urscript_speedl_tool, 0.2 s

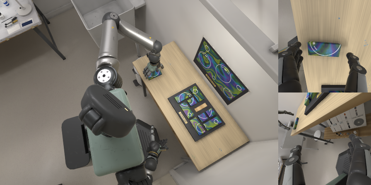R 24 1223 121, 23 53 82, 50 65 -57, 126, tips 0 -75 145, 23 74 147, 0 74 147, -23 74 147. L 8 1165 581, -2 100 6, 91 -1 42, 125, tips 0 72 145, 23 -71 147, 0 -71 147, -23 -71 147. Base. Camera 1221, -8 94 33, 100 9 0

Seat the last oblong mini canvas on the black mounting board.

speedl(in_tool([0.000, 0.000, 0.000, 0.00, 0.00, 0.00]), a=5) # right
rq_move(0) # right
set_thumb([0.000, 0.000, 0.000]) # right
set_index([0.000, 0.000, 0.000]) # right
set_middle([0.000, 0.000, 0.000]) # right
set_ring([0.000, 0.000, 0.000]) # right
speedl(in_tool([-0.008, -0.001, 0.000, 0.00, 0.00, 0.00]), a=5) # left
rq_move(2) # left
set_thumb([0.000, 0.000, 0.000]) # left
set_index([0.000, 0.000, 0.000]) # left
set_middle([0.000, 0.000, 0.000]) # left
set_ring([0.000, 0.000, 0.000]) # left
set_base([0.000, 0.000, 0.00])
